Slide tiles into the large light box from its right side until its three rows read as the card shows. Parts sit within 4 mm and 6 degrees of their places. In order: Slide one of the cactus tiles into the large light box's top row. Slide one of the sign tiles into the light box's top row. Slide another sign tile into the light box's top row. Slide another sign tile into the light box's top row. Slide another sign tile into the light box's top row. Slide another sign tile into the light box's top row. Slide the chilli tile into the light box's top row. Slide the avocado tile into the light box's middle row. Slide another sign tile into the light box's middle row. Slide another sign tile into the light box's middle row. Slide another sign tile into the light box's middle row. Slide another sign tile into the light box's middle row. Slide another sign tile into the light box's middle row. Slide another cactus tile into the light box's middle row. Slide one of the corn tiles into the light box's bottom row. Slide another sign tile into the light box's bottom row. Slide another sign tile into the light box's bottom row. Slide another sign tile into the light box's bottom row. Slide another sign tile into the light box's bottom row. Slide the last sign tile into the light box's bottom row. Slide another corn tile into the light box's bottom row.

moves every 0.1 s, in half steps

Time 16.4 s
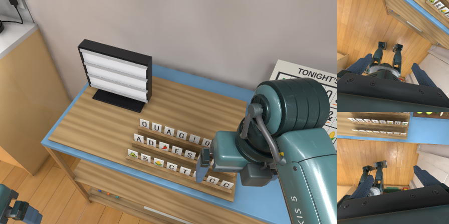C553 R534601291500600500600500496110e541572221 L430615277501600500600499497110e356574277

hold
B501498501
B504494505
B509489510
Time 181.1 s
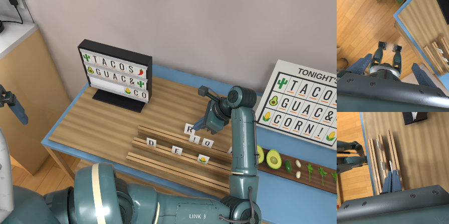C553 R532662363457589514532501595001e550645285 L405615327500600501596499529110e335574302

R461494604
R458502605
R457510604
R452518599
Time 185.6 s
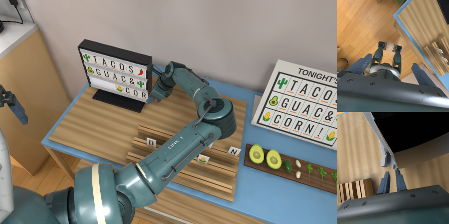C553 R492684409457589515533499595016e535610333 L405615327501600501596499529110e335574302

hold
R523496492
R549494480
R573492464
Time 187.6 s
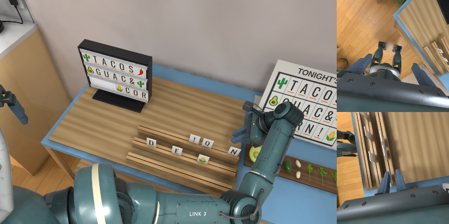C553 R571672352457589515533500594016e551644287 L405615327501600501596499529110e335574302

R545510462
R524508481
hold
hold
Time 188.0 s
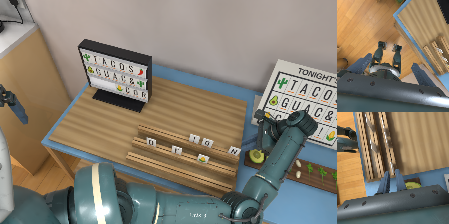C553 R577673347457589515533500594016e551643286 L405615327501600501596499529110e335574302

hold
R500518500
R498536499
R498538499
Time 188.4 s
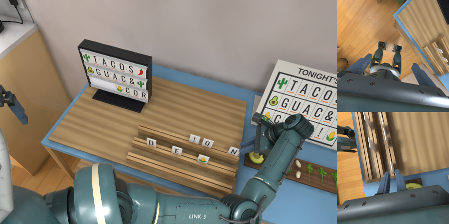C553 R577678347457589514533500594016e550645285 L405615327501600501596499529110e335574302

R498526499
R500514500
R500506500
hold
hold
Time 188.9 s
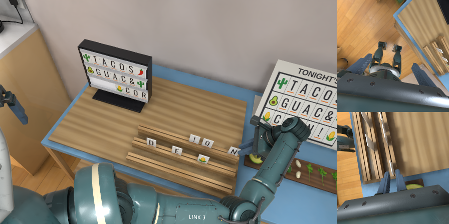C553 R577681347457589515533500594016e550646285 L405615327501600501596499529110e335573302

R500500500500500500484
hold
hold
hold
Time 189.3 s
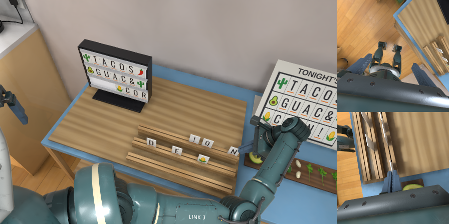C553 R577681347457589515533500594002e550646285 L405615327501600501596499529110e335574302

R500496500
R495476504
R486460513
R461464540
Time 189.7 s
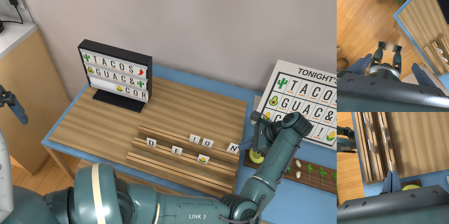C553 R574676349457589515533500594001e550645286 L405615327501600501596499529110e335573302

R436476566
R422488579e502488526
R417494581
R416498578
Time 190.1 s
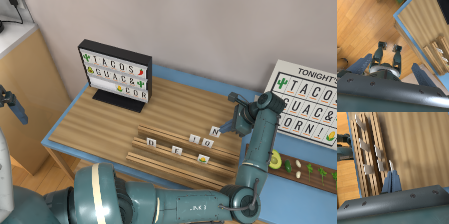C553 R558673366458590514533500594001e551643291 L405615327500600501596499529110e335574302

R416500578
R416504578
R415504575
R415504575
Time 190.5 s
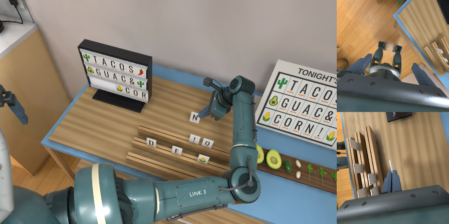C553 R540674383458590514533500594001e550637301 L405615327500600501596499529110e335574302

R413506574
R413506572
R410506568
R406506566e471426568
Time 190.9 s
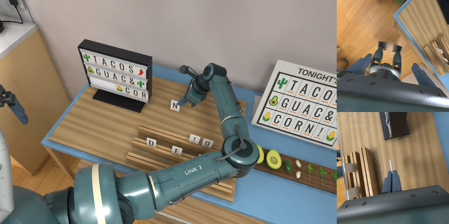C553 R521675398458590515533500595001e548622314 L405615327500600501596499529110e335574302

R409506561e463440571
R423504548e467462555
R440502532
R467500516
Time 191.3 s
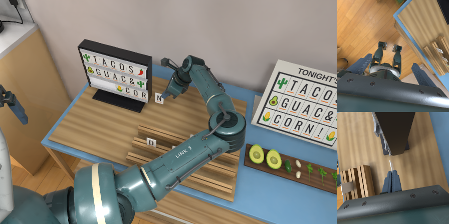C553 R505676407458590515533499595001e541613326 L405615327500600501596499529110e335574302

hold
R500500500499500502500
hold
R500500500500500500500
hold
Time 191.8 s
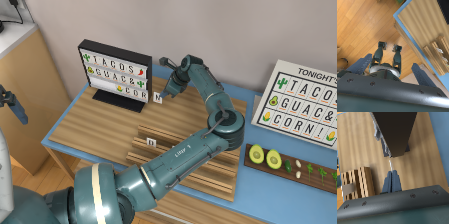C553 R505676408458589515533499594001e540612327 L405615327501600501596499529110e335574302

R499502502
R491508504
R483514507e489486512
R478512507
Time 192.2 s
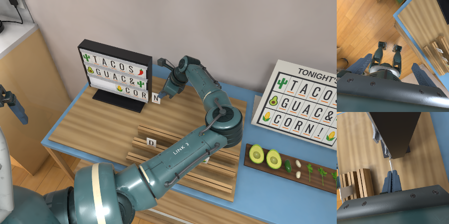C553 R503678409458589515533499594001e539611328 L405615327501600501596499529110e335573302

R478506507501500498500
R478506507
R477502508
R477500508
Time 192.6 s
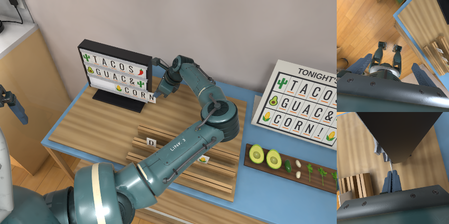C553 R498678411458590515533499594001e537609331 L405615327500600501596499529110e335573302

R476500508
R474502507
R475502509
R486502506
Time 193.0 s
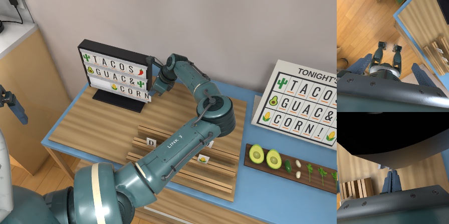C553 R493678412458590515533499595001e534608333 L405615327501600501596499530110e335573302

hold
hold
R502502501500500500515
hold
hold
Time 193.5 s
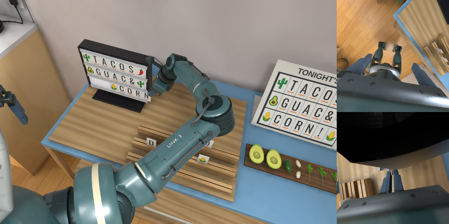C553 R493678412458589515533499595012e534608334 L405615327501600501596499529110e335573302

hold
R504500497
R518508491
R533518484
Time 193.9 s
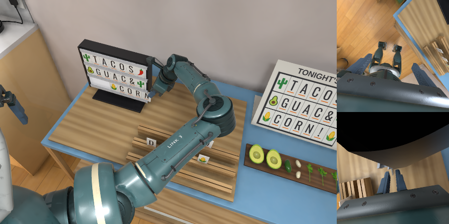C553 R494679412458590515533499595016e535609333 L405615327501600501596499529110e335573302

R526524480499500502500
R507522479
R488516489
R477510501
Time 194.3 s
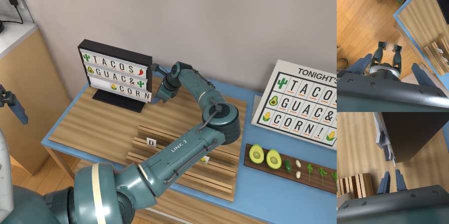C553 R497683408458589515533499594016e537611330 L405615327501600501596499529110e335573302

R473504508
R477502508
R486500504
R495500502
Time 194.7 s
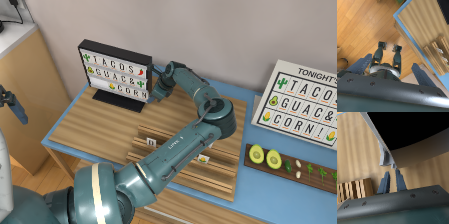C553 R492684409458589515533499595016e535610333 L405615327501600501596499529110e335573302

hold
R500500500
R504498497
R523496490
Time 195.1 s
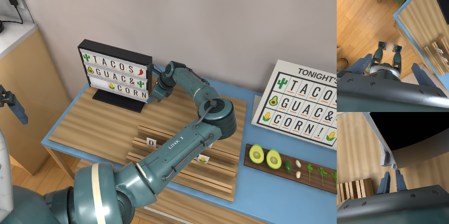C553 R493684409458589515533499595016e535610333 L405615327501600500596499529110e335573302

R546492477
R567488458
R578482442
R578478433
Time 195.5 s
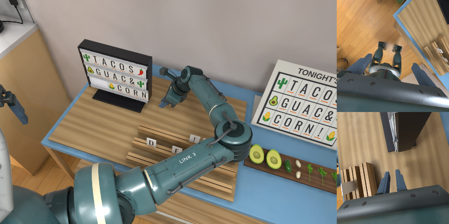C553 R507681399458589515533500594016e544616321 L405615327501600500596499529110e335573302

R577476427
R573476426
R573478421e510600421
R572478418e501580430
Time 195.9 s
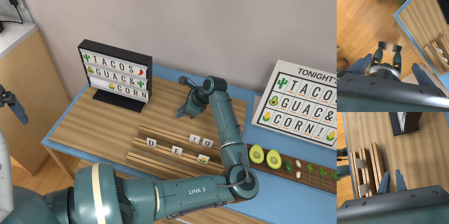C553 R523676382457589515533500594016e550638302 L405615327501600500596499530110e335574302

R572478416e497560437
R570480415
R566486417e495532441
R550500436e498512447
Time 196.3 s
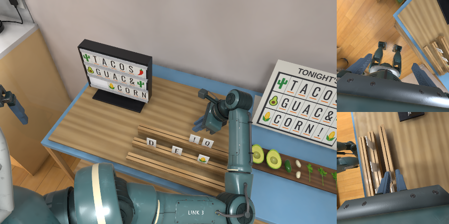C553 R537672364457589515533500594016e549649289 L405615327501600500596499529110e335574302

R535510455e499504459
R519508476
hold
hold
R500500500
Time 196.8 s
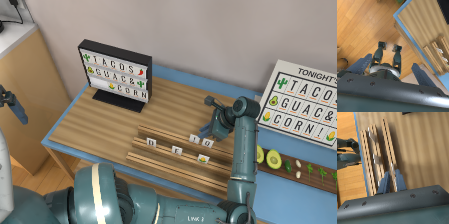C553 R540674360457589514533501594016e549650283 L405615327501600500596499530110e335574302

R500504500501500498500
R500518500
R500532500500500500500
R500532500
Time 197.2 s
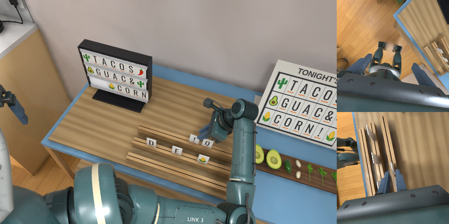C553 R540677360457589514533500594016e548651282 L405615327501600501596499529110e335574302

R500526500
R500516500
hold
hold
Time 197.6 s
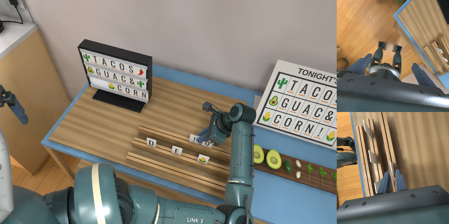C553 R540681360457589514533501594016e548652282 L405615327501600501596499529110e335574302

hold
R500498500500500500484
hold
hold
hold
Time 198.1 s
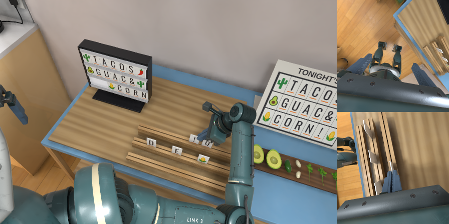C553 R540681360457589514533501594002e548652282 L405615327501600501596499529110e335574302

hold
hold
R499490502
R498470504
R489462521
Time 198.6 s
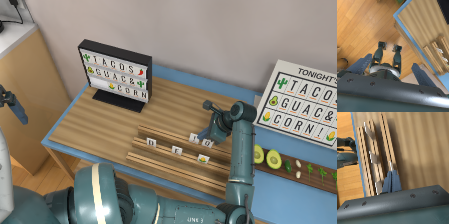C553 R540678360457589514533501594001e548651283 L405615327500600501596499529110e335574302

R472468553
R456480579
R450492587e510444566
R447500587e507434569
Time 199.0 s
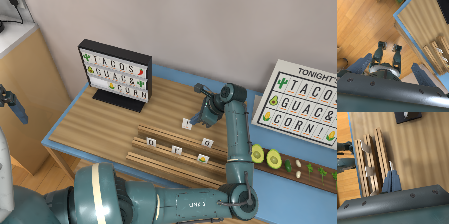C553 R532673375457589514533501595001e550643295 L405615327500600501596499530110e335574302

R446504585
R444504586
R440506584
R437508580
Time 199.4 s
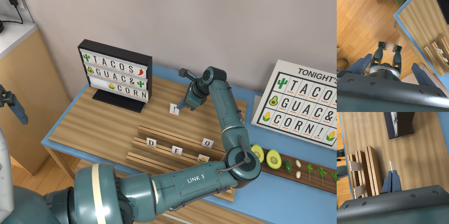C553 R520674394458590514533500595001e549625311 L405615327500600501596499529110e335574302

R434510574
R437508559
R446506542
R466504523
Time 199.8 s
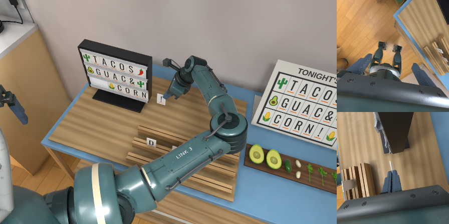C553 R507676407458590515533500595001e541612325 L405615327500600501596499529110e335574302

R484502509
hold
hold
hold
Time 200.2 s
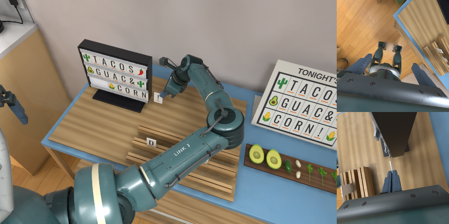C553 R505676408458589515533499595001e540611327 L405615327500600501596499529110e335574302

R489506503
R478512507
R476512508
R478508507
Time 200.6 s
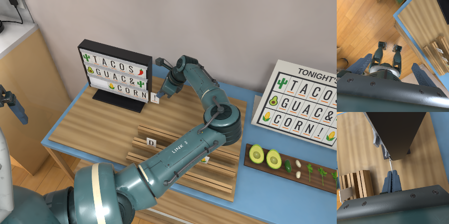C553 R501678409458589515533499595001e538610329 L405615327501600500596499529110e335574302

R479504505
R478500507
R476500508
R476500508
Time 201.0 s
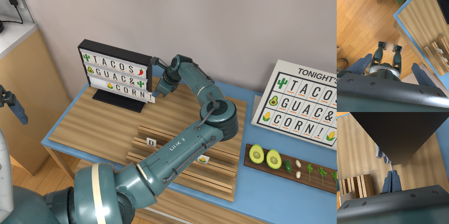C553 R496678411458589515533499595001e536609331 L405615327500600501596499529110e335574302

R476500508
R480502508500502500500
R488502505
hold
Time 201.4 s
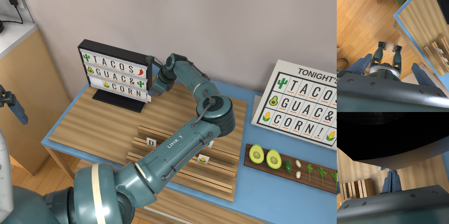C553 R493678412458589516533499594001e534608333 L405615327501600501596499529110e335574302

hold
hold
R500502500500500500515
hold
hold
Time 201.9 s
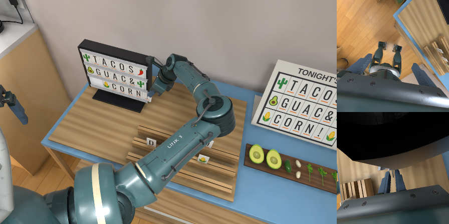C553 R493678412458589516533499594016e534608333 L405615327501600500596499529110e335574302

hold
R511504497
R531514489
R533522481500498500500
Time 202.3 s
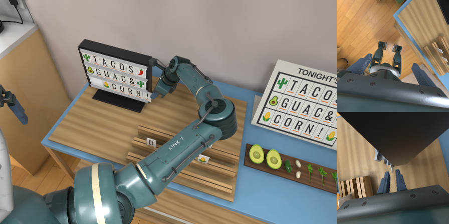C553 R497680410458589516533499594016e536609332 L405615327501600501596499529110e335574302

R517524477
R495520484
R481514497
R474508507
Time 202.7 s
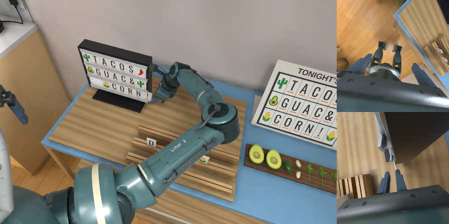C553 R495684408458589515532499595016e537611330 L405615327501600501596499529110e335574302

R473502508
R481502506
R492500503
hold
hold
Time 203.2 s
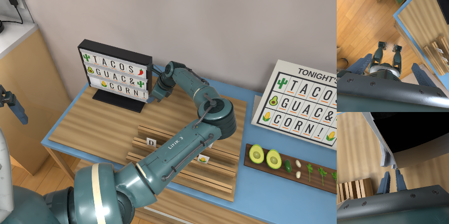C553 R492684409458589515532499595016e535610333 L405615327501600501596499529110e335574302

R521490491
R542482479
R562476460
R572474445
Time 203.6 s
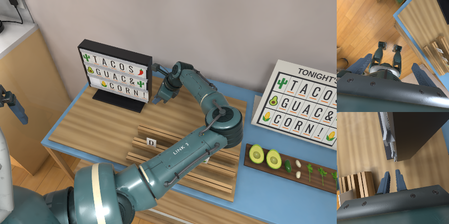C553 R500681405458589515533499595016e541612326 L405615327501600500596499529110e335574302

R575474435
R571478429500500500500
R569484425
R567488420
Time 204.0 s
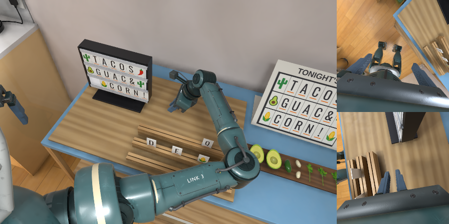C553 R515676389457589516533499594016e550632307 L405615327501600500596499529110e335574302

R565490419
R565490415e494570434
R564494414e493552435
R562496413e495534432
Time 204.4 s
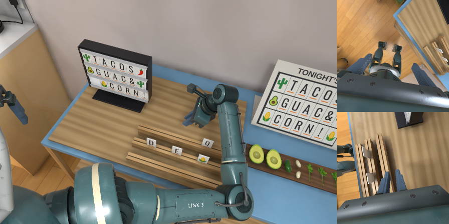C553 R529674371457589515533500594016e549649292 L405615327501600500596499530110e335574302

R561500410e495520427
R558500411e493514431
R557506413e493504428
R554512415e491502432
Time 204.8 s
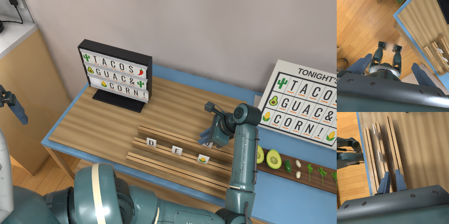C553 R541674352457589515533500594016e547653277 L405615327501600500596499529110e335574302

R542516434
R526520455
R514514478
hold
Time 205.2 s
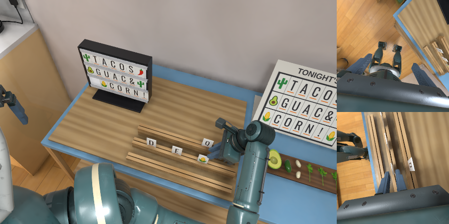C553 R548678342457589515533500594016e545655268 L405615327501600500596499529110e335574302

hold
hold
R500518500
R500534500
